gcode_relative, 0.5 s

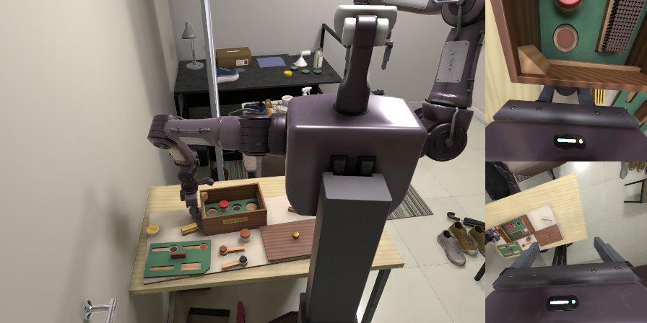R 476 -121 1457, 0 0 -100, 0 -100 0, 110. L 343 521 853, 0 0 -100, -97 -26 0, 41. Base. Camera -655 174 1878, 80 10 -60, 10 -99 -3

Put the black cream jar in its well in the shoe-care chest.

T1 G91 G1 X-0.4 Y-0.1 Z0.1
T2 G91 G1 X0.2 Y-0.5 Z79.3 A0.0 B0.0 C0.0 S31.0
